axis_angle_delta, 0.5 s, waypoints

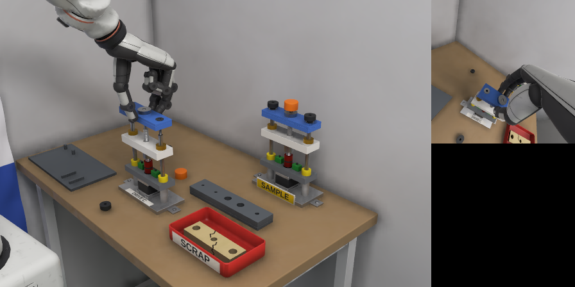R 549 98 220, 0 0 -100, 99 -11 0, 38, tips 22 37 176, 34 96 178, 9 96 178, -14 61 80, -31 59 72. Base. Camera -166 -754 651, 67 61 -42, 66 -75 -1

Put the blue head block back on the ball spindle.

position: 0.0 0.0 -2.0; rotation: -0.23 0.81 0.54 0.1; gripper: 2.3; thumb: 0.3 3.5 -1.1; index: -0.3 -1.7 -0.5; middle: -0.1 -1.8 -0.7; ring: 0.0 0.0 -0.1; little: 0.1 0.0 0.0
base: 0.0 0.0 0.0
